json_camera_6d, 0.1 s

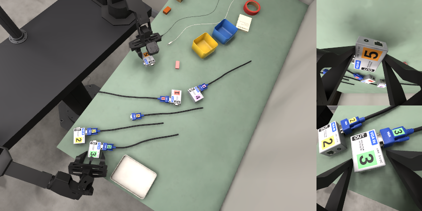R -282 217 943, 0 -44 90, 99 10 4, 66. L -57 -247 1066, 4 54 84, 90 -38 20, 49. Camera 992, 7 -33 -94
{"right": {"position": [-0.282, 0.217, 0.943], "rotation": [0.106, -0.893, -0.437, 0.994, 0.097, 0.043], "gripper": 0.066}, "left": {"position": [-0.057, -0.247, 1.066], "rotation": [-0.424, -0.753, 0.503, 0.904, -0.379, 0.195], "gripper": 0.049}}

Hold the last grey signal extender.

{"right": {"position": [-0.282, 0.217, 0.943], "rotation": [0.105, -0.893, -0.437, 0.994, 0.096, 0.043], "gripper": 0.066}, "left": {"position": [-0.055, -0.207, 1.061], "rotation": [-0.403, -0.764, 0.503, 0.914, -0.359, 0.187], "gripper": 0.039}}
